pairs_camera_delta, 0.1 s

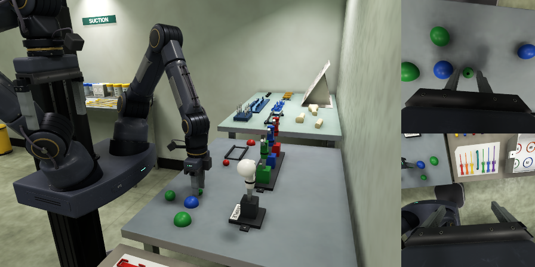R -295 -37 584, 4 95 31, -39 31 -87, 110. L -7 184 941, 4 95 31, 39 -30 87, 40. Base. Camera 1294, -4 -95 -31

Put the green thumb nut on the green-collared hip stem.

R: rotation rx=-0.1 ry=+0.0 rz=+0.0 | L: position x=+1 y=+4 z=+1 rotation rx=-0.1 ry=+0.0 rz=+0.0 grip=-40
